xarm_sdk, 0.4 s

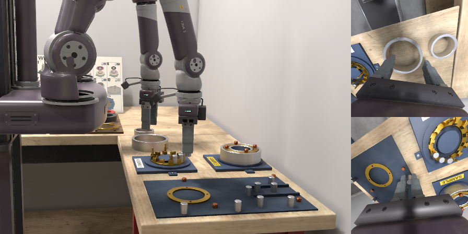R 363 -125 92, 2 -1 -100, 26 97 -1, 15. L 309 236 80, 0 0 -100, 41 91 0, 73. Base. Camera 108 -1194 390, 20 96 -19, 98 -19 4
right.set_servo_cartesian([363.5, -125.2, 92.3, -179.6, 1.1, 165.1])
right.set_gripper_position(132)
left.set_servo_cartesian([308.7, 236.4, 80.4, -179.9, -0.1, 155.9])
left.set_gripper_position(662)
base.move(0.0, 0.0, 0.0)

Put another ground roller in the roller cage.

right.set_servo_cartesian([326.2, -46.2, 91.4, -180.1, 0.6, 165.2])
right.set_gripper_position(87)
left.set_servo_cartesian([308.8, 236.8, 80.3, -179.8, 0.0, 155.9])
base.move(-0.1, 0.1, 0.0)
